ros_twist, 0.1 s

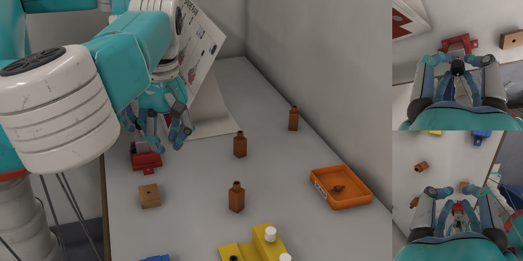R 346 -300 182, -1 0 -100, -72 69 1, 26, tips 0 -19 123, 20 0 123, 0 20 124, -20 0 123. L 339 -80 104, 1 0 -100, 42 -91 0, 36, tips 0 25 123, 25 0 123, 0 -25 123, -25 0 123. Base. Camera 215 -898 573, 25 82 -52, 94 -32 -5

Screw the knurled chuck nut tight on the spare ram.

right_twist: {linear: {x: 0.000, y: 0.000, z: 0.000}, angular: {x: 0.00, y: 0.00, z: 0.00}}
right_gripper: {position: 0.026}
right_thumb: {thumb_x: 0.000, thumb_y: 0.000, thumb_z: 0.000}
right_index: {index_x: 0.000, index_y: 0.000, index_z: 0.000}
right_middle: {middle_x: 0.000, middle_y: 0.000, middle_z: 0.000}
right_ring: {ring_x: 0.000, ring_y: 0.000, ring_z: 0.000}
left_twist: {linear: {x: -0.003, y: -0.005, z: -0.002}, angular: {x: -0.04, y: 0.02, z: 2.07}}
left_gripper: {position: 0.037}
left_thumb: {thumb_x: 0.000, thumb_y: 0.000, thumb_z: 0.000}
left_index: {index_x: 0.000, index_y: 0.000, index_z: 0.000}
left_middle: {middle_x: 0.000, middle_y: 0.000, middle_z: 0.000}
left_ring: {ring_x: 0.000, ring_y: 0.000, ring_z: 0.000}
cmd_vel: {linear: {x: 0.000, y: 0.000}, angular: {z: 0.00}}
